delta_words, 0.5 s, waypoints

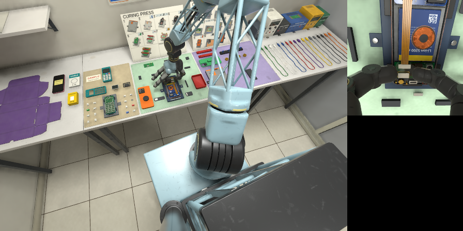R -7 796 679, -4 100 -1, -96 -4 -26, 21, tips 0 -24 158, 30 124 157, 0 21 161, -30 124 157. Base. Camera 832, 0 89 46, 100 0 0

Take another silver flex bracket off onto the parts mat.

R down 6 near 1 tipaway 0 close 1t500501500i500499501m500500500r500500500 B500500500
